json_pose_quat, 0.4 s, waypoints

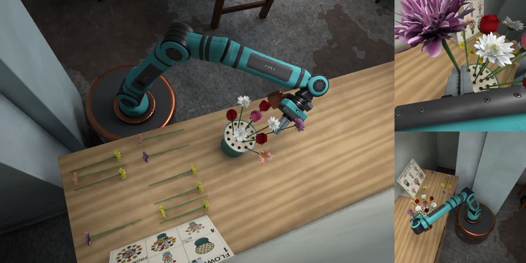R 725 369 1065, 30 -82 -48, -73 -52 44, 4. Base. Camera 832 -184 1968, -26 28 -92, 51 85 11
{"arm": {"position": [0.725, 0.369, 1.065], "rotation": [0.390, 0.810, -0.293, 0.325], "gripper": 0.004}, "base": [0.000, 0.000, 0.000]}

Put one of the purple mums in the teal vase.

{"arm": {"position": [0.714, 0.355, 1.032], "gripper": 0.006}}
